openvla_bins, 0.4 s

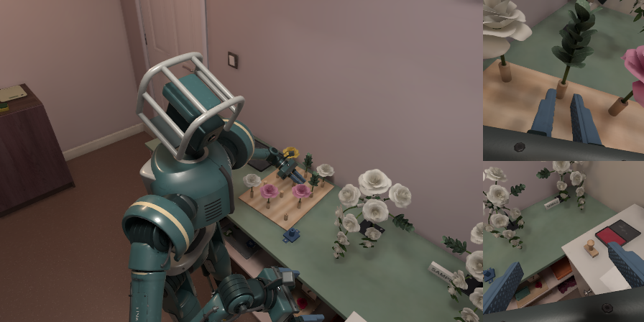R 155 326 783, 80 24 55, 33 58 -74, 110. L 303 106 1620, 73 67 -15, -59 49 -65, 20. Base. Camera 1147, 2 -79 -61

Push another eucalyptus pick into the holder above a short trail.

128 128 128 128 128 128 255 135 132 126 128 128 128 47 128 128 128
